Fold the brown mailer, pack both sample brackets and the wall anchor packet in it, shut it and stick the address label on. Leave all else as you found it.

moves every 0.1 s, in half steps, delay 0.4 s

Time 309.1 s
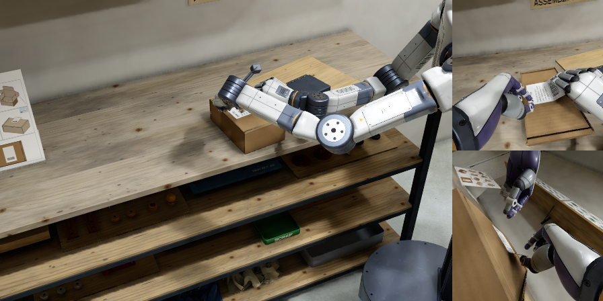C537 R520753647440554560435424503007t515531624i515563625m507544574r490540566l478539559e636750662 L506748626536587535563505422000t515463624i516443625m506457574r490460566l479461560e568716542

hold
hold
hold
L494508521
L491518540
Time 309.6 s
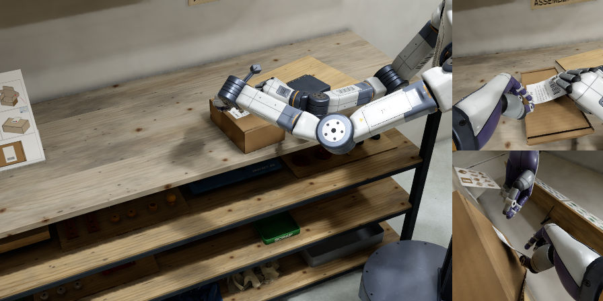C537 R520753646440554559435424503008t515530624i515563625m507544574r490540566l478539559e636751662 L506748625536587535563505422000t515463624i516443625m506457574r490460566l479461560e568716542

L489524553
L489524548
L492524534
R500500500 L495526518
L499526506
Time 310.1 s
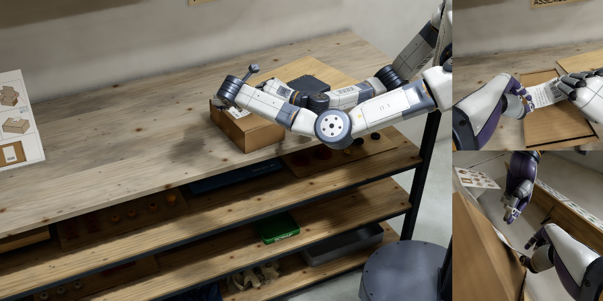C537 R520753646440554559435424503008t515530624i515563625m507544574r490540566l478539559e636751661 L505751630536586535563505422000t515463624i516443625m506457574r490460566l479461560e568715546

L501524502
hold
hold
hold
hold
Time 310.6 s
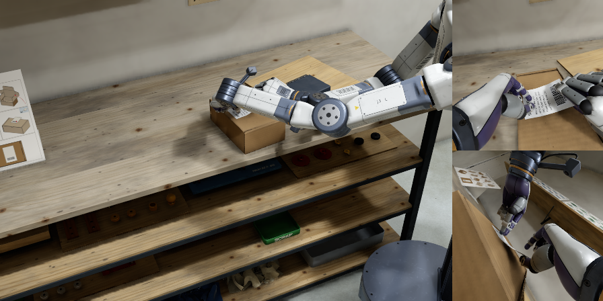C537 R520753646440554559435424503008t515530624i515563625m507544574r490540566l478539559e636751661 L503757637536586535563505422000t515463624i516443625m506457574r490460566l479461560e568714556

L504496502t498501501
L511484505
L519480511
L527482516
L530492516
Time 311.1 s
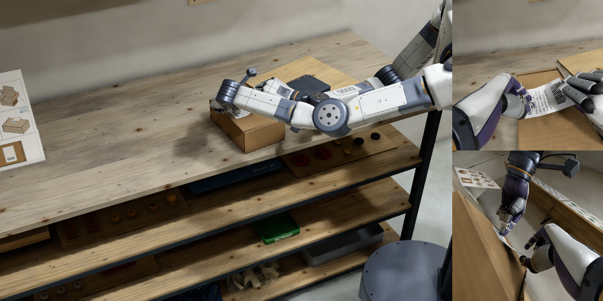C537 R520753646440554559435424503008t515530624i515563625m507544574r490540566l478539559e636751662 L503757637536587535563505422000t516463624i516443625m506457574r490460566l479461560e568714557

L526504514
L516514509
L508518504
L504522502
L503520501
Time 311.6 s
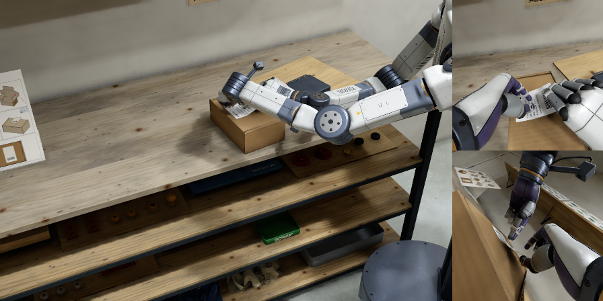C537 R520753646440554559435424503008t515530624i515563625m507544574r490540566l478539559e636751662 L509754640536587535563505422000t515464625i516443625m506457574r490460566l479461560e569717553

L501514502
hold
hold
Lt499501499
hold
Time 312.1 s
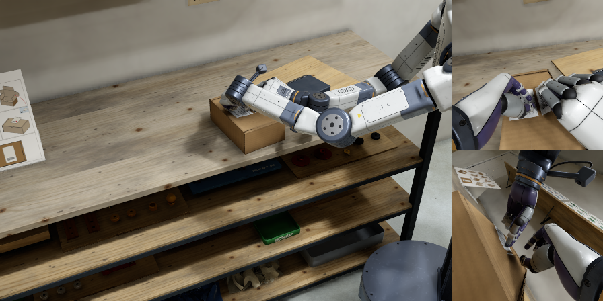C537 R520753646440554559435424503008t515530624i515563625m507544574r490540566l478539559e636751662 L511757641536586535563505422000t516463625i516443625m506457574r490460566l479461560e570719553

Lt498501499
hold
R499500503 L501510502t497501501
R503500505
R507500507
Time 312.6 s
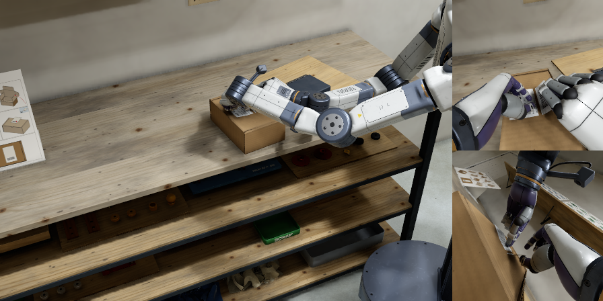C537 R521753646440554559435424503008t515530624i515563625m507544574r490540566l478539559e636751662 L511758641536586535563505422000t517463624i516443625m506457574r490460566l479461560e570719553

R510500508 L501512502t496502501
R510500508
R509502506 L501514502
R506502506
hold
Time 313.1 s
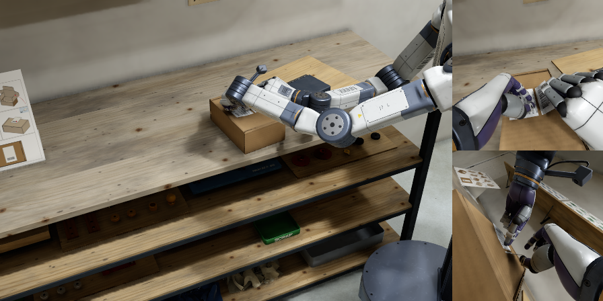C537 R522752647440554559435424503008t515530624i515563625m507544574r490540566l478539559e637751662 L511757641536586535563505422000t516462624i516443625m506457574r490460566l479461560e570719553

hold
Lt496503500
hold
Lt495504500
Lt495504501
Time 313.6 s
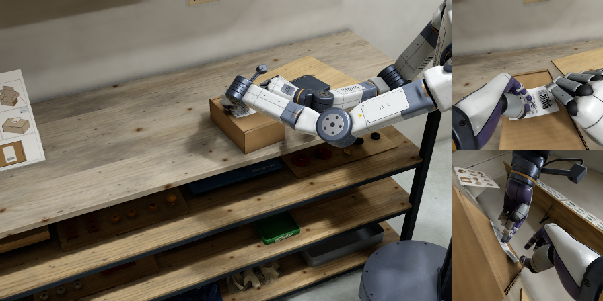C537 R524752648440554559435424503008t515530624i515563625m507544574r490540566l478539559e639752664 L511757641536586535563505422000t516462624i516443625m506457574r490460566l479461560e570719553

R497502502
R495504503e496496508
Lt495504501
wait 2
R510494508498500504500 L498502501496500505500
R523486513494498509500 L494488499492500510500t495504501
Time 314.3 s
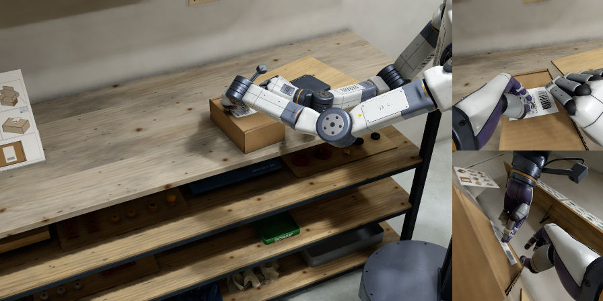C537 R524752648440554560435424503008t515530624i515563625m507544574r490540566l478539559e639752664 L511757641536586535563505422000t516463624i516443625m506457574r490460566l479461560e570719553

R533482517492498513500 L484480494488498515500t495504501
R538480513493500514500 L476478489485498517500t499501500e486474490
R546478508492500517500 L471488486483498521500t503498499
R549476506491500518500 L469498482484498520500t504497499
R550476507489500519500 L479510487489500512500
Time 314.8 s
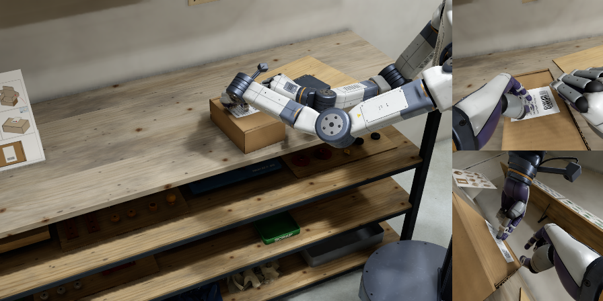C537 R526750650438553557438422505008t515530624i515563625m507544574r490540566l478539559e641752666 L510756641532589532563505422001t512466625i516443625m506457574r490460566l479461560e570719552

R550476507489502519500 L489516495496500505500
R551476504489502519500 L497522499t501499500
R547478502491500518500 L499522498
R530488502495500511500
L500514500
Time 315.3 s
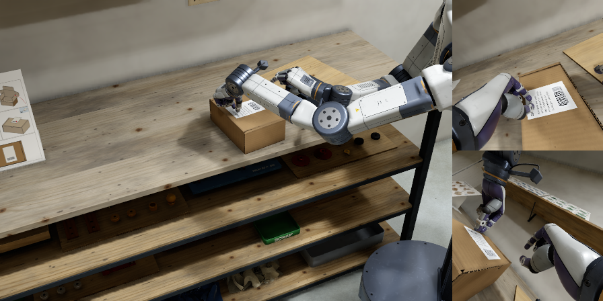C537 R538744652430547553451414512008t515530624i515563625m507544574r490540566l478539559e651756671 L503755637519596521563505422000t514464624i516443625m506457574r490460566l479461560e568714551

R497500502
R496502501500500500500
hold
L501512502t498500500
L503500505
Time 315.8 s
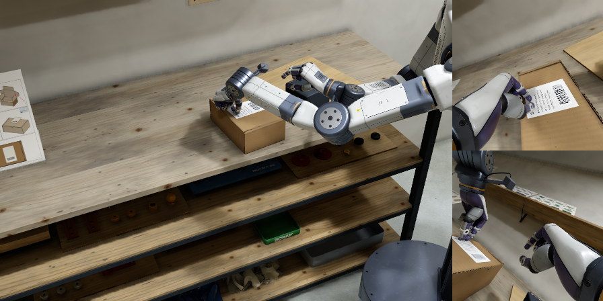C537 R547740652425543551460410517008t516530624i515563625m507544574r490540566l478539559e658757673 L503757637518596522563506423000t516463624i516443625m506457574r490460566l479461560e568715552

L510488508
L526482517t499501501
L542482523t500500501
L555490528t501500500
L557498532
L552506531
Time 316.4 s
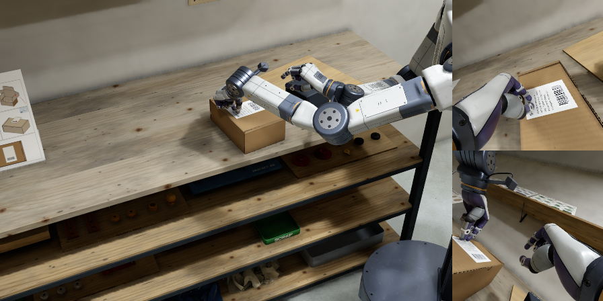C537 R546740652425543551460410517008t515530624i515563625m507544574r490540566l478539559e658757673 L504756638518596521563505423000t514463624i516443625m506457574r490460566l479461560e568715551

L544510526
L530516516
L514518507
L504522502
L501520502
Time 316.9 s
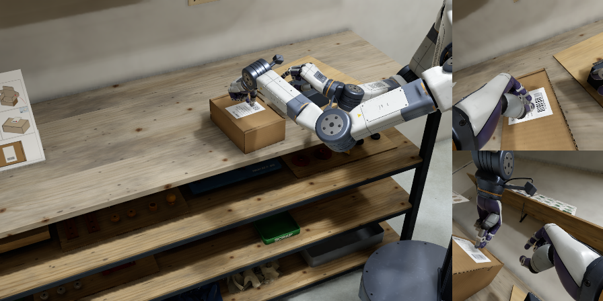C537 R546740652425543551460410517008t515530624i515563625m507544574r490540566l478539559e658757673 L516754645518596521563505423000t515463624i516443625m506457574r490460566l479461560e570719549

L501516502
hold
hold
hold
hold
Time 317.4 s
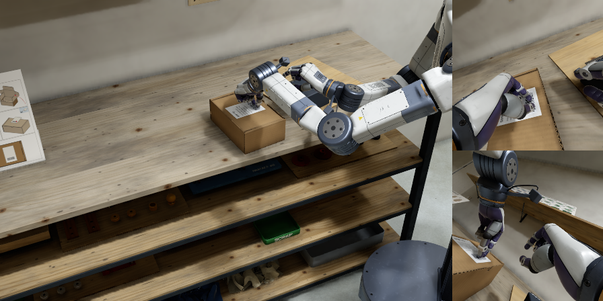C537 R546740652425543551460410517008t515530624i515563625m507544574r490540566l478539559e658757673 L521757647518596522563506423000t515463624i516443625m506457574r490460566l479461560e571722549

L501510502
L501506502
L502504503t500501501
L505504504
L508504504
L508504504t501501500
L507504503
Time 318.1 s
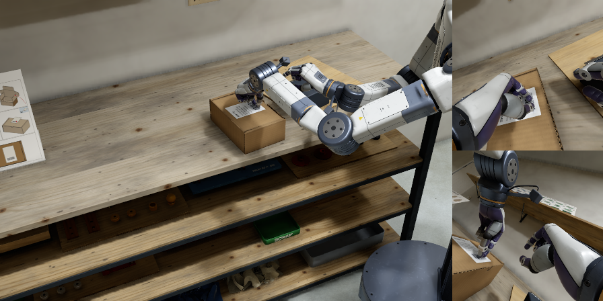C537 R546740652425543551460410517008t515530624i515563625m507544574r490540566l478539559e658757673 L521757647518596521563505422000t514463624i516443625m506457574r490460566l479461560e571722549

Lt502502500
hold
hold
L489504495t501502501
L480504492t500503501
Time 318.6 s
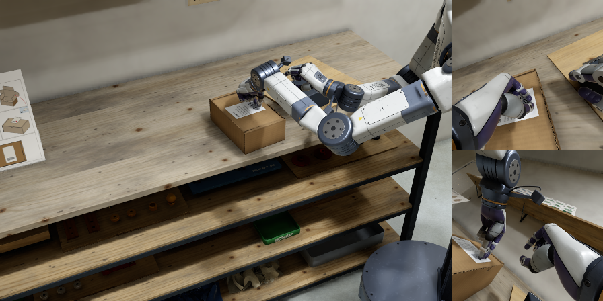C537 R546740652425543551460410517008t515530624i515563625m507544574r490540566l478539559e658757673 L522757648518596521563505422000t514462624i516443625m506457574r490460566l479461560e572722549

L472504487
L469504482
L468504481t496502500
L468504481
L469504482t495501500
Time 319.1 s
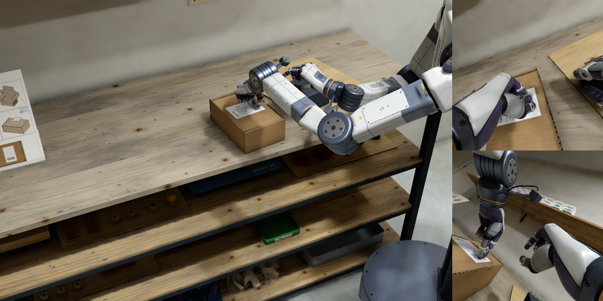C537 R547740652425543551460410517008t515530624i515563625m507544574r490540566l478539559e658757673 L520758647519596521563505422000t518464625i516443625m506457574r490460566l479461560e571722549

R498500501 L469504482
L469504482t495501500
L468504481t495501500
L468504481
L468504481
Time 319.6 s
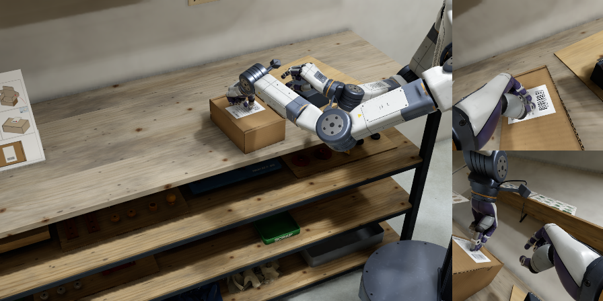C537 R546740652425543551460410517008t515530624i515563625m507544574r490540566l478539559e658757673 L513757643519596522563505422000t517464624i516443625m506457574r490460566l479461560e570719550

L468504481t496501500
L472504483
L481504489t496501501
hold
hold
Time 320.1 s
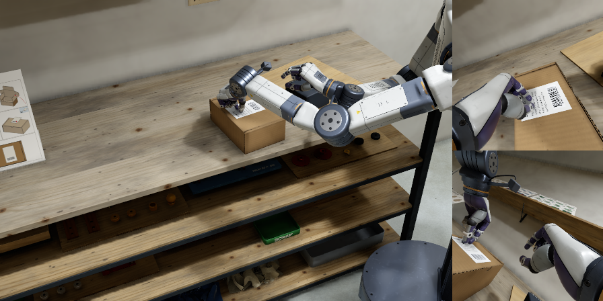C537 R546740652425543551460410517008t515530624i515563625m507544574r490540566l478539559e658757673 L505757639519596521563505422000t515463624i516443625m506457574r490460566l479461560e569717551

hold
Lt497502500
R501496497t500487500i500513500 L498498497t497514499i499489500
R506488494499500503500t499475501i499525500 L497482495t497530498i499477500
R510482493498500504500i500523500e498500501 L500462493t499541496i499471500e491484482
R513478491496500505500e498500501 L504450488t502523499
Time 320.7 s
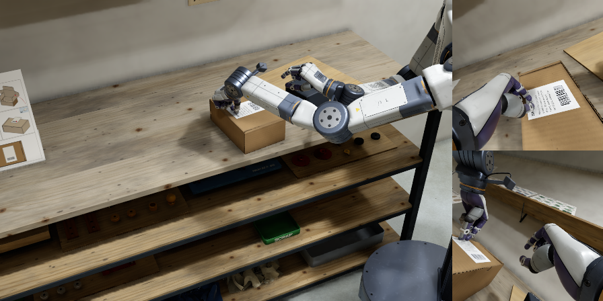C537 R546740652425543551460410517008t515530624i515563625m507544574r490540566l478539559e658757673 L503757637518596522563505423000t514463625i516443625m506457574r490460566l479461560e568715553

R513476491 L512452475498500501500t503506500
R513478491498500504500 L519454463498500504500
R512480492498500504500 L523458451496500505500t502496501
R511480491499502506500 L525460447
R512478489499502506500 L527460446497500502500t500499500
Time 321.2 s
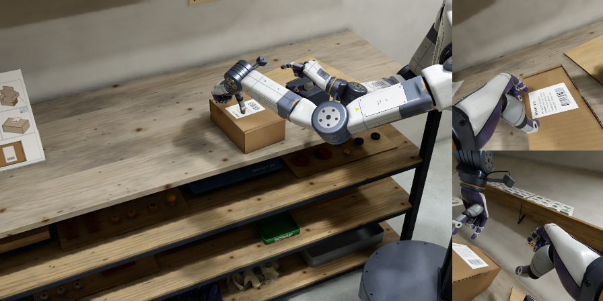C537 R548736651424541550463409518044t514506625i515587625m507544575r490540566l478539559e658757673 L503749635518596521563505423050t513500623i515414625m506457574r490460566l479461560e567713549

R513478491498500504500 L525462447497500502500
R512478492498500504500 L525462447495500503500
R512480492498500504500 L527460446495500503500
R512480492498500504500 L527460446498500504500
R512478492498500504500 L527462446498502504500
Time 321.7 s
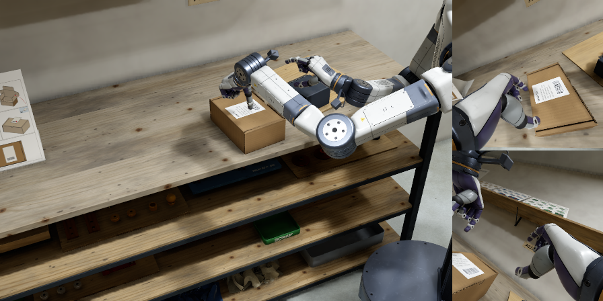C537 R552730648423539550466408520045t515505625i515588625m507544575r490540566l478539559e659758672 L509738622514597518563506423045t515495624i515412625m506457574r490460566l479461560e567712534

R509482492498500504500 L520470458497502502500
L510484479
hold
R499500503
hold
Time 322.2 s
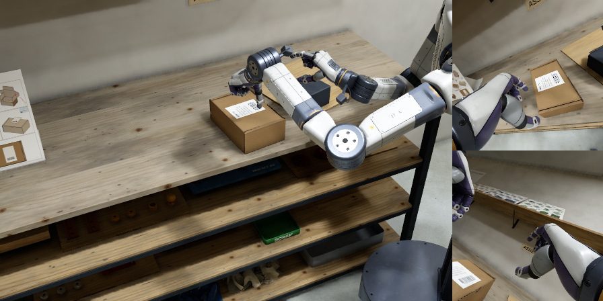C537 R555725646421538549469407522045t515505625i515588625m507544575r490540566l478539559e659758670 L515728608510598515563506422045t515494624i515412625m506457574r490460566l479461560e569710519

hold
hold
R502500499
R502500499
R502498499
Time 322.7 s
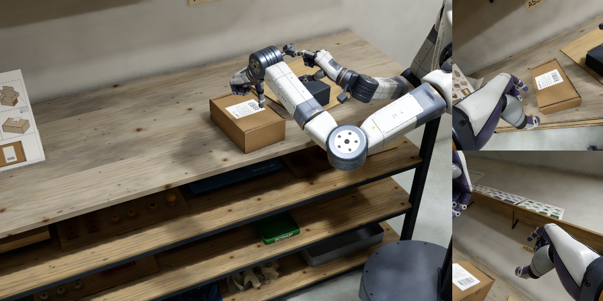C537 R555724646421537549470407522045t515505625i515588625m507544575r490540566l478539559e659758670 L516727607510598515562505422045t515494624i515412625m506457574r490460566l479461560e570709517

hold
hold
hold
hold
hold
hold
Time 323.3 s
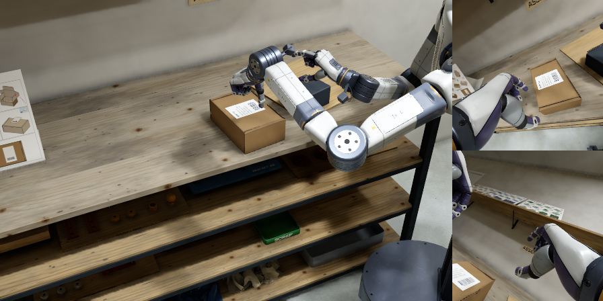C537 R555724646421537549470407522045t515505625i515588625m507544575r490540566l478539559e659758669 L516727607510598515562505422045t515494624i515412625m506457574r490460566l479461560e570709517

hold
hold
hold
hold
hold
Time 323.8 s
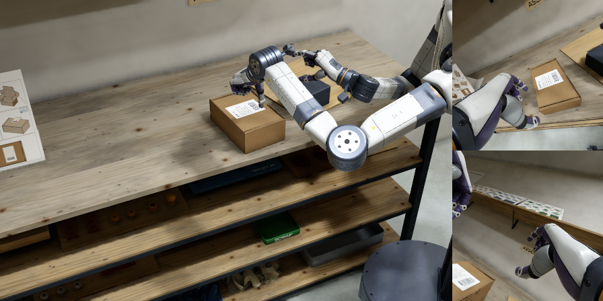C537 R555724646421537549470407522045t515505625i515588625m507544575r490540566l478539559e659758669 L516727607510598515562505422045t515494624i515412625m506457574r490460566l479461560e570709517

hold
hold
hold
hold
hold
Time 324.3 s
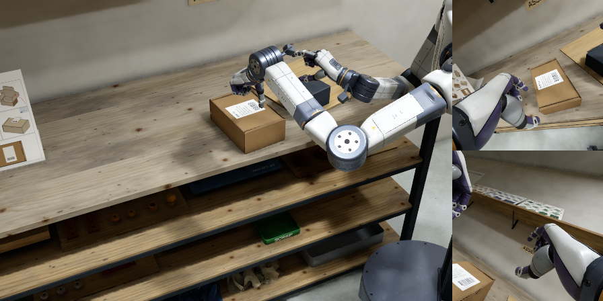C537 R555724646421537549470407522045t515505625i515588625m507544575r490540566l478539559e659758669 L516727607510598515562505422045t515494624i515412625m506457574r490460566l479461560e570709517

done
